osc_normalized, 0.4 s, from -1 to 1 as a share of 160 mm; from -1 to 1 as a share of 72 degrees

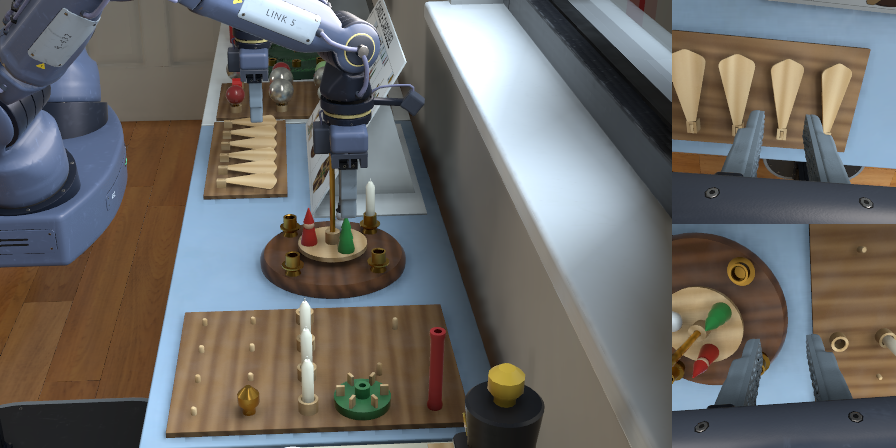R 524 -258 151, 0 0 -100, -1 -100 0, 34. L 393 185 124, 0 0 -100, 0 -100 0, 30. Base. Camera 442 -1519 743, 5 90 -44, 100 -6 -1

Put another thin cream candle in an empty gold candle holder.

[-0.268, -0.601, -0.125, 0.000, 0.000, 0.000, 0.38, -0.001, -0.002, 0.001, 0.000, 0.000, 0.000, 0.45, 0.000, 0.000, 0.000]
